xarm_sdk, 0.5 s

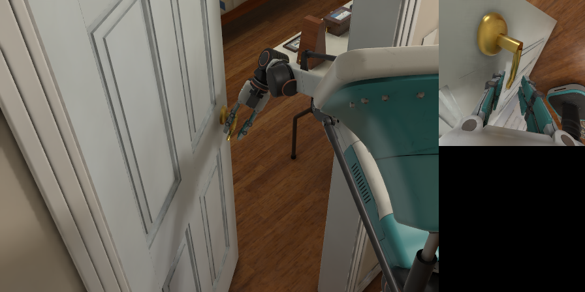R 809 -246 946, 18 53 -83, -76 -46 -46, 38. Camera -86 576 1996, 56 -47 -68, -69 -72 -7
arm.set_servo_cartesian([809.4, -246.3, 946.1, -150.8, 18.9, -48.8])
arm.set_gripper_position(269)

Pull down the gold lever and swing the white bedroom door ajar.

arm.set_servo_cartesian([721.1, -222.2, 1013.3, -150.9, 18.8, -48.8])
arm.set_gripper_position(541)
